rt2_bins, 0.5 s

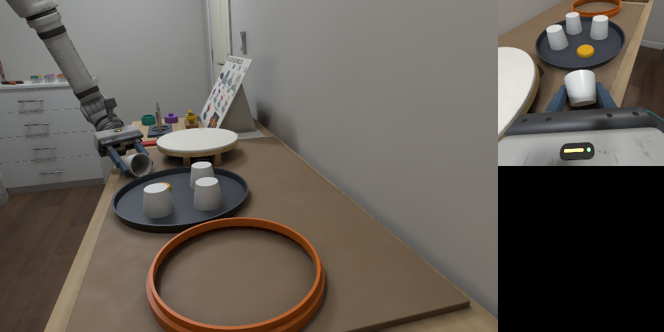R 465 253 34, 63 -56 -54, -67 -74 0, 55. Camera 787 -482 316, -5 93 -36, 100 4 -3

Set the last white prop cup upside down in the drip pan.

0 129 126 161 149 148 95 133
